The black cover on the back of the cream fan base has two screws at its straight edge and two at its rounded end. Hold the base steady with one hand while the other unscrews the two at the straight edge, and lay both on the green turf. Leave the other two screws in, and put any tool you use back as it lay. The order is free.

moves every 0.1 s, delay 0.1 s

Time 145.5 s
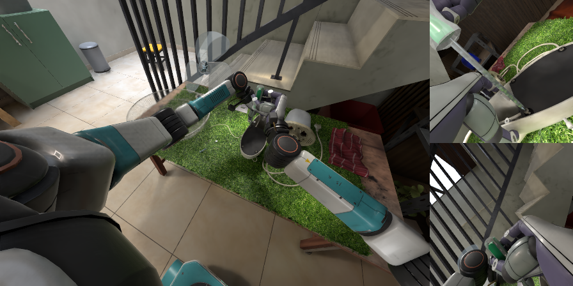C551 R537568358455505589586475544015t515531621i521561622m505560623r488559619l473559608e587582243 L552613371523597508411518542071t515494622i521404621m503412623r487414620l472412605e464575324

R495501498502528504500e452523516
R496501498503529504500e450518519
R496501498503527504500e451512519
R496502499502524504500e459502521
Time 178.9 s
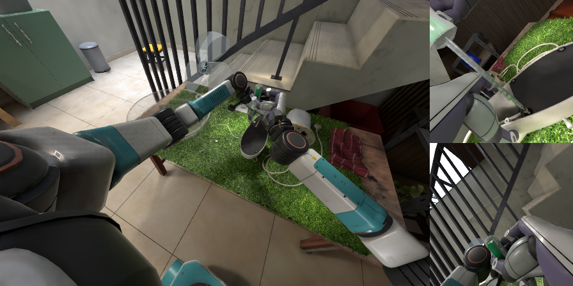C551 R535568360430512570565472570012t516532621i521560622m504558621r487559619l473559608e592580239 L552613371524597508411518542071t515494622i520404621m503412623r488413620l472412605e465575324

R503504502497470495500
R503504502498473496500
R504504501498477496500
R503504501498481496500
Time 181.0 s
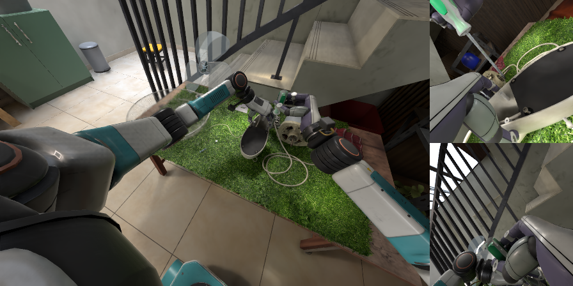C551 R552567350429513569564472571013t513531621i521559622m504559622r487559619l473559608e601579225 L552613371524597508411518542071t515494622i521404621m503412623r487414620l472412605e464575324

hold
hold
Rt502517494
hold
R499500499
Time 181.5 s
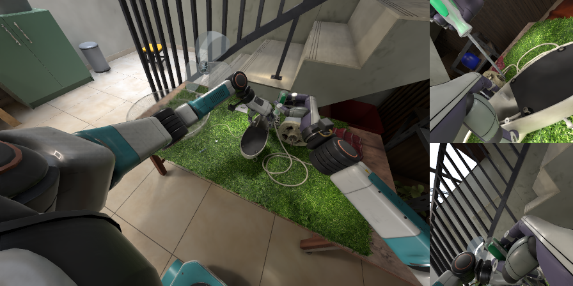C551 R552567350429512570565472571013t514531621i521559622m504559622r487559619l473559608e600581225 L552613371523597508411518542071t515494622i521404621m503412623r487414620l472412605e464575324

hold
hold
R500500500
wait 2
R500500500499500501500t503524490i500489497m500496499
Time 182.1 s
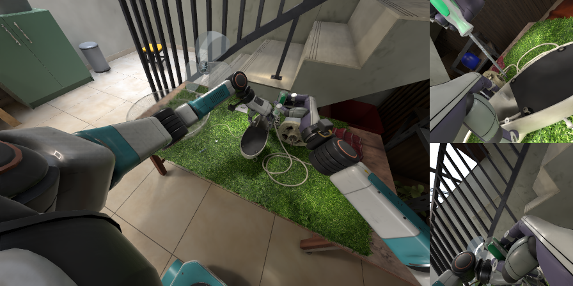C551 R552567350429512570565472571013t514531621i521559622m504559621r488559619l473559608e599581225 L552613371524597508411518542071t515494622i521404621m503412623r487414620l472412605e464575324

R500501500499499502500t504526488i500488496m500496498
R500501500499499502500t504529488i499485495m500493498l500499500
R500501500499500502500r501494498l500497500
R499500501499500502500m501494498
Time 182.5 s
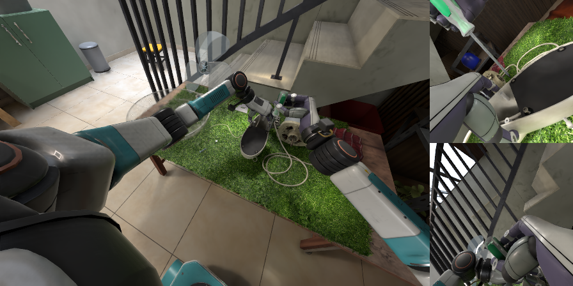C551 R552568350428511569565474572011t515532621i521559622m504557621r488559619l472558608e600580225 L552613371524597508411518542071t515494622i521404621m503412623r487414620l472412605e464575324

R499500501
R500500500500500501500
hold
hold
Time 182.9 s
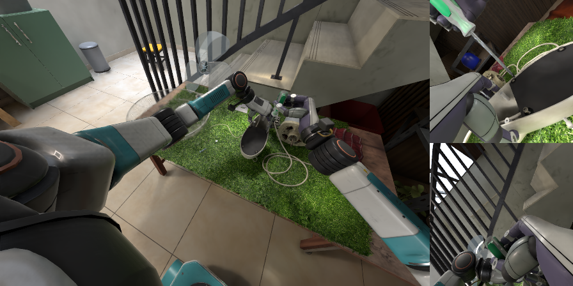C551 R552568350428510569566476572011t516532621i521559622m504557622r488558619l472556607e599581225 L552613371524597508411518542071t515494622i521404621m503412623r487414620l472412605e464575324

hold
R500500500
R500500500501500499500
R500500499502500499500 Lt501485499r501500500
R500500499502500499500
R501500500502500499500
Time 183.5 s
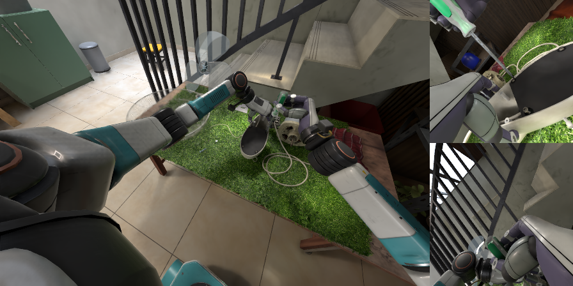C551 R552568350428510569565474571011t516532621i521559622m504557622r488558619l472556607e598582224 L552613371524597508411518542071t515494622i521404621m503412623r487414620l472412605e464575324

R501500500502500499500
Li500505501r500502500
Rm500493497r500495498
hold
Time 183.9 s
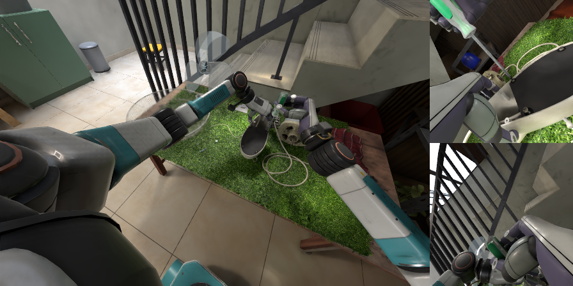C551 R552568350428509569565472571011t516532621i521559622m504557622r488558619l472556607e597584224 L552613371524597508411518542071t515494622i521404621m503412623r488414619l472412605e464575324

hold
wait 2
R500499501
hold
hold
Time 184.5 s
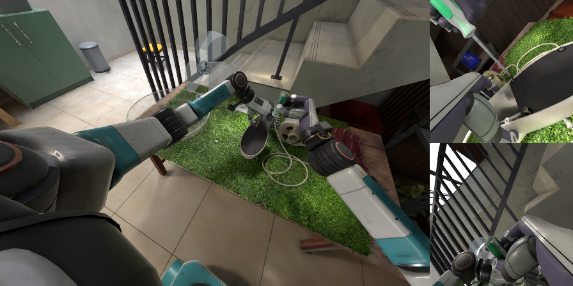C551 R552568350428509569565472571011t516532621i521559622m504557622r487558619l472556607e597584224 L552613371523597508411518542071t515494622i521404621m503412623r488414619l472412605e464575324

R500500500
R500501501
R500502501
hold
hold
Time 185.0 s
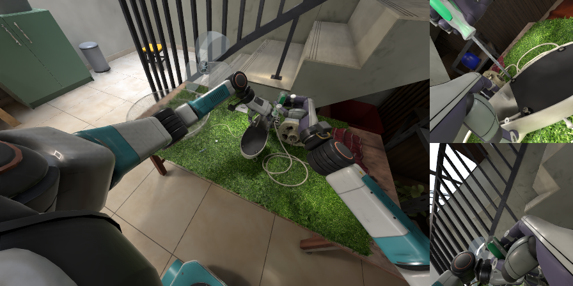C551 R552569351428509569565472571011t516532621i521559622m504557622r487558619l472556607e596584225 L552613371523597508411518542071t515494622i521404621m503412623r488414619l472412605e464575324

R500501501
hold
R500500501500502500500
R500500500500504501500
R500501500501506501500
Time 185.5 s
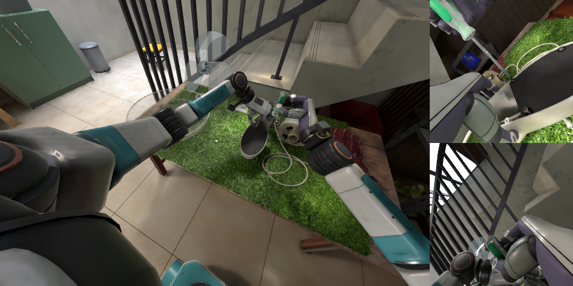C551 R552569351430509571566472569011t516532621i521560622m504557622r487558619l472556607e595585225 L552613371523597508411518542071t515494622i521404621m503412623r488414619l472412605e464575324

R499501499501508501500t501528487m500492496r500497499
R499500499501509501500
R499501499501509502500
R500501499501508502500e487510499
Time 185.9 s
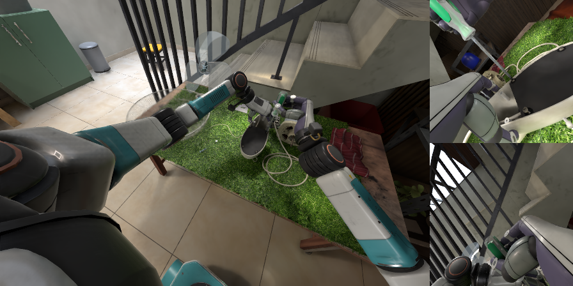C551 R552569351437507577573472562011t516532621i521560622m503556621r487558619l472556607e590590224 L552613371523597508411518542071t515494622i521404621m503412623r488414619l472412605e464575324

R500499499500505501500
R500499500500503500500
hold
hold
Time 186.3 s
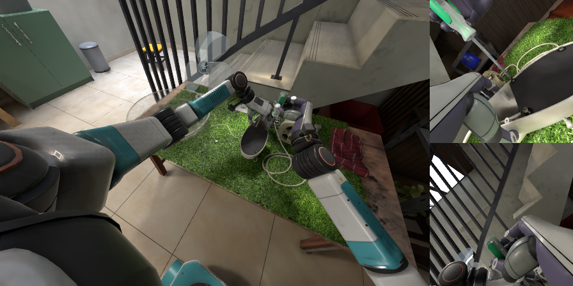C551 R553569351444506583579473555011t516532621i521560622m503556621r487558619l472556607e587593224 L552613371523597508411518542071t515494622i521404621m503412623r488414619l472412605e464575324

hold
R500503500
R500506500500499500500
R501505501500494499500
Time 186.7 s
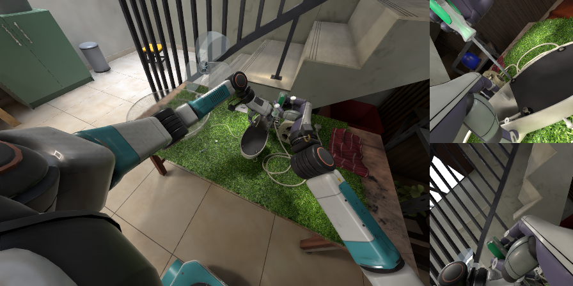C551 R553569351443505582579473556011t516532621i521560622m503556621r487558619l472556607e586593224 L552613371524597508411518542071t515494622i521404621m503412623r488414619l472412605e464575324

R501504501499489498500
R501504502498485497500 L500500500
R501504502498481497500
R502504502497480497500t500528488m501492496r501497499 Lt503486499m501507499r500501500
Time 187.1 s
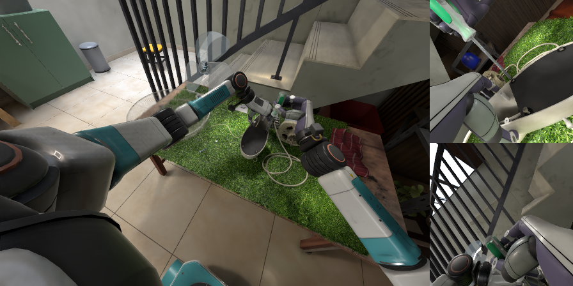C551 R552569351430508571567471569011t516532621i521560622m503556621r487557619l473556607e592588224 L552613371523597508411518542071t515494622i521404621m503412623r488414619l472412605e465575324

R502504502497480497500
R502504502498480496500
R502504502498481496500
R501504502497481497500
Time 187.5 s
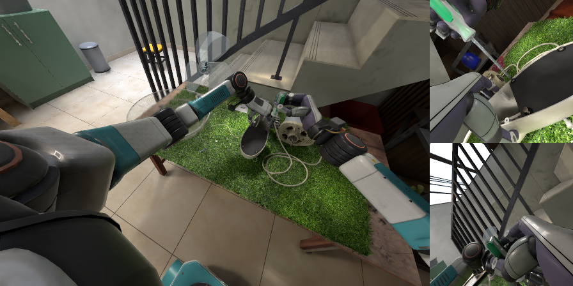C551 R552569351413513548543470585011t516532622i521560622m504556621r488557619l472556607e602575229 L552613371523597508411518542071t515494622i521404621m504411623r487414619l472412605e464575324

R501504502497481497500
R501504502498481496500
R500504502498480496500t499528487m501491495e494484525
R500504503498479496500
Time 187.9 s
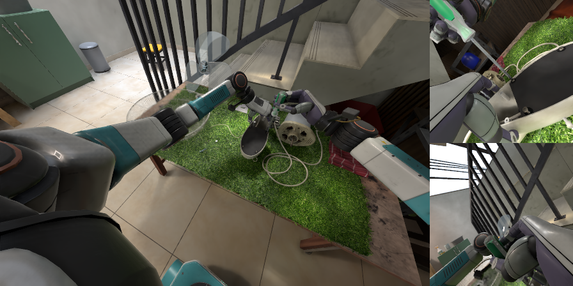C551 R552569351404518522516471594011t517532622i521560622m504556621r488557619l473556607e605565237 L552613371523597508411518542071t515494622i521404621m504411623r487414619l472412605e465575324

R499505503497479496500
R499505502497479496500
R500505501498480496500
R500505501499483496500t498528487i500485495r500498499
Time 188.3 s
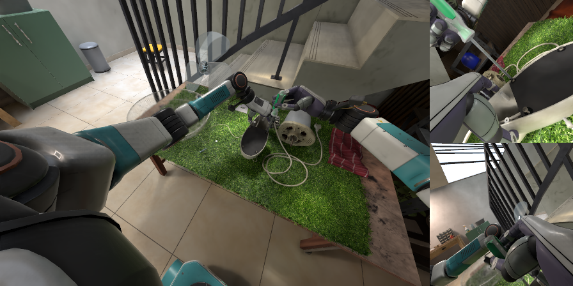C551 R551570351403522491485474596011t517532622i521560622m504556621r488557619l472556607e599558251 L552613371523597508411518542071t515494622i521404621m504411623r487413619l472412605e465575324

R499504501499487497500
R499504500499492498500
hold
Ri498487496
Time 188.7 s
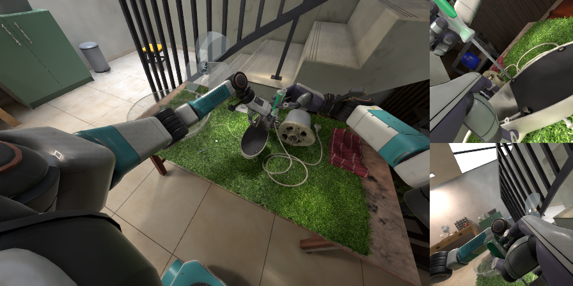C551 R551570351406525476470476592011t517532622i523559622m504556621r487557618l472556607e590553263 L552613371523597508411518542071t515494622i521404621m504411623r487413619l472412605e465575324

hold
hold
R501503499t497528487i499485495
R501501499500501500500
R501502499500506501500
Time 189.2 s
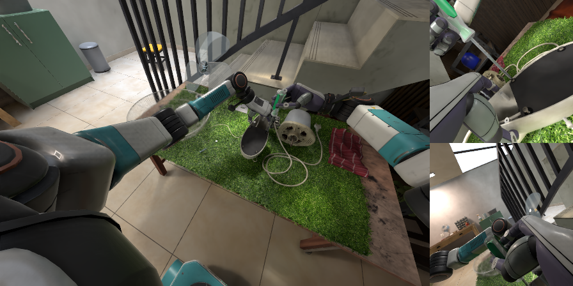C551 R551570351406525476470476592011t516532621i522560622m504556621r487557618l472556607e590553263 L552613371523597508411518542071t515494622i521404621m504411623r487414619l472412605e465575324

R501502498501513502500
R502502497502519502500
R502502497502522503500
R501502497502523504500
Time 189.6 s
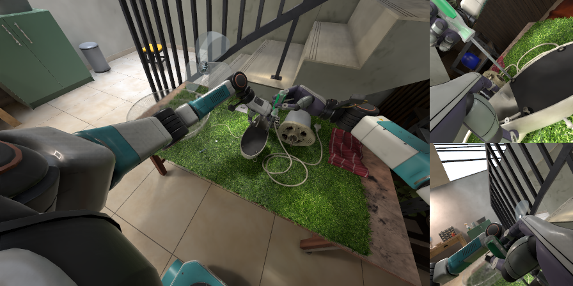C551 R551570351403522497491474596011t516532621i522559622m504556621r487558618l472556607e599557252 L552613371523597508411518542071t515494622i521404621m504411623r487414619l472412605e465575324

R501501497502522503500
R502501497502521503500
R502501497502520503500
R500501497502519503500
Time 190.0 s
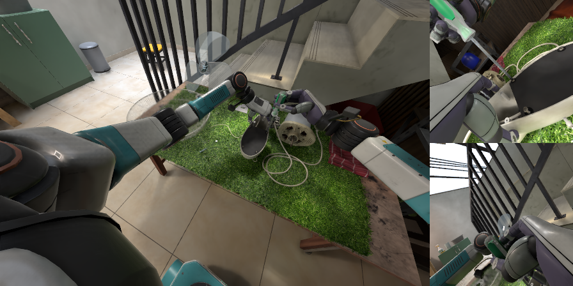C551 R552569351405517528522472593011t516532621i522559622m504556621r487558619l472556607e605564237 L552613371523597508411518542071t515494622i521404621m504411623r487414619l472412605e465575324

R500501498502519503500
R500501498502519503500
R500501497502520503500m501490495r500498500
R500501497502522503500
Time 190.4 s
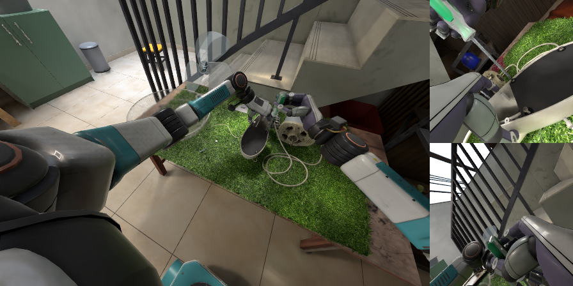C551 R552569351418512556552472581011t515532621i522559622m504556621r487558619l472556607e601577227 L552613371523597508411518542071t515494622i521404621m504411623r487414619l472412605e465575324

R499501498502523503500e470538489
R499501498503524503500r501496499
R499501497503526504500e452542495
R499501497503528504500
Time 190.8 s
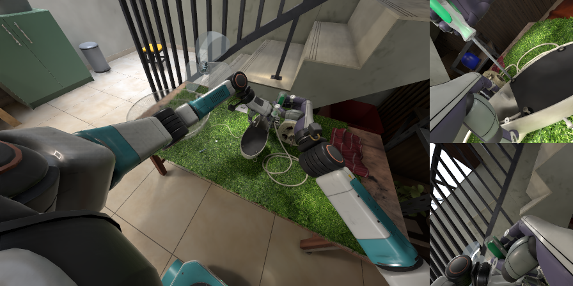C551 R552569351439507579575472561011t516532621i522559622m505556621r487558619l472556607e591589224 L552613371523597508411518542071t515494622i521404621m504411623r487414619l472412605e465574324

R499501497503529504500e435535503
R498501497503530505500
R498501498503530505500e432520512
R498501498502530505500e440510518
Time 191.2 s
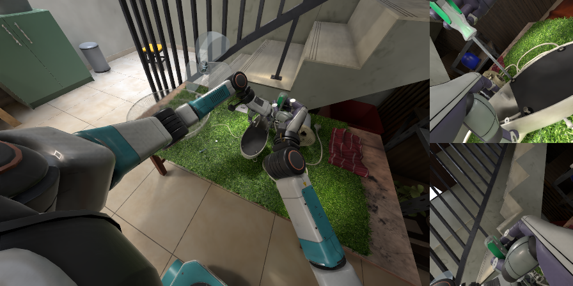C551 R553569351481500598596478518011t515532621i522559622m505556621r488558619l472556607e559605227 L552613371523597508411518542071t515494622i521404621m504411623r487414619l472412605e465575324

R498501499502530504500e458499525
R496501499502529504500e475491530
R497501499502526504500e485487532
R498502499502521503500e490486529
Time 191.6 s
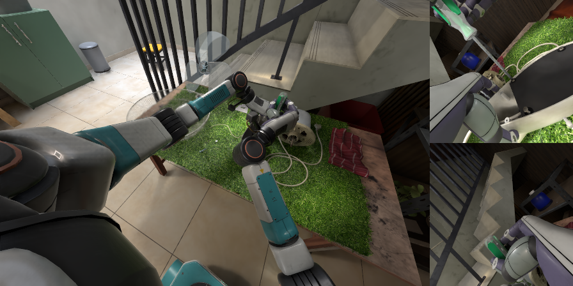C551 R554569350523497597596484477011t516532621i522559622m505556621r488558619l472556607e546603238 L552613371523597508411518542071t515494622i521404621m504411623r487414619l472412605e464575324

R498502500501516502500e493487523
R499501500500509501500
hold
hold
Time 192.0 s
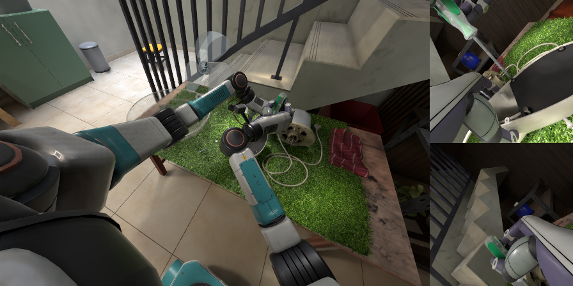C551 R553570350537496593592487463011t516532621i522559622m505556621r488558619l472556607e544599245 L552613371523597508411518542071t515494622i521404621m504411623r487414619l472412605e465575324

R501503501e505499502
R501505501500499500500e511499501
R502505501499492498500e528499496
R503504501497483497500e541501486
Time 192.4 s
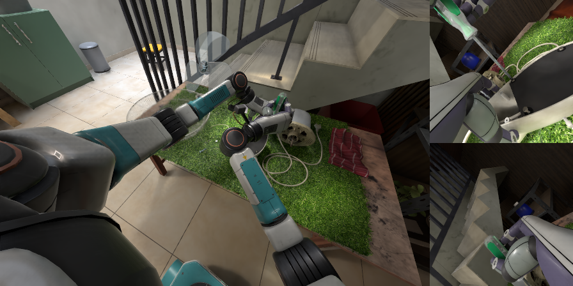C551 R553570350535495593593487464011t516532621i522559622m505556621r488558619l472556607e545599245 L552613371523597508411518542071t515494622i521404621m504411623r487413619l472412605e465575324

R505504501496475496500e549502476
R504503502497470495500e554500470 Lt501486500m500507500
R504503502497466494500e559493469
R503504502496465494500e560485470
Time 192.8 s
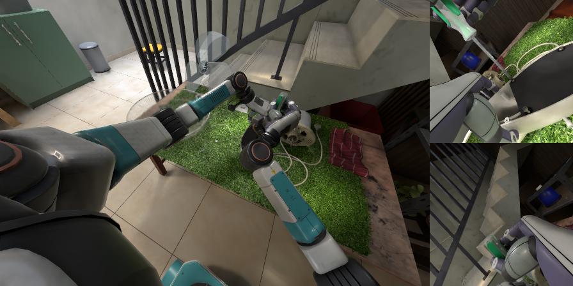C551 R554569351492498600597479507011t516532621i522559622m505556621r488557619l473556607e571598234 L552613371523597508411518542071t515494622i521404621m503411623r487414619l472412605e465575324

R503504502496465494500e555479474
R502503502496465494500e551474479
R502503502496466494500
R502503502497467495500
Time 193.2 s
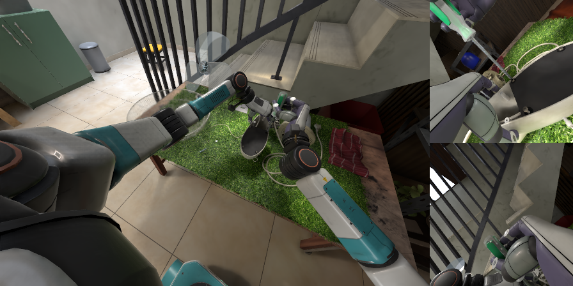C551 R553569352450504587583474549011t516532621i522559622m505556621r488557619l473556607e588591227 L552613371523597508411518542071t515494622i521404621m503411623r487414619l472412605e465575324

R502503502497469495500
R502504502497471495500
R502504502497474495500t498528488i498487496m500489494r500496499
R501504501497476495500e506485513
